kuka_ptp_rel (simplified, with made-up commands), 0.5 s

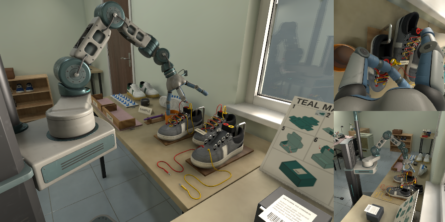R joints -53 70 32 101 27 25 112, 569 -144 154, 16 -48 -86, -84 -52 14, 0, tips 0 -9 127, 106 0 152, 0 9 127, -106 0 151. Torso joints 587. Base. Camera -229 -583 456, 77 54 -35, 58 -82 0

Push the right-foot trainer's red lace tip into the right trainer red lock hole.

PTP_REL {A1 11.29, A2 -3.73, A3 -2.85, A4 -4.73, A5 -13.00, A6 19.35, A7 -35.47}
SET_thumb({thumb_x 0.0, thumb_y 1.8, thumb_z -1.6})
SET_index({index_x -5.2, index_y 0.0, index_z 2.1})
SET_middle({middle_x 0.0, middle_y -3.2, middle_z -3.4})
SET_ring({ring_x 5.5, ring_y 0.0, ring_z 2.6})
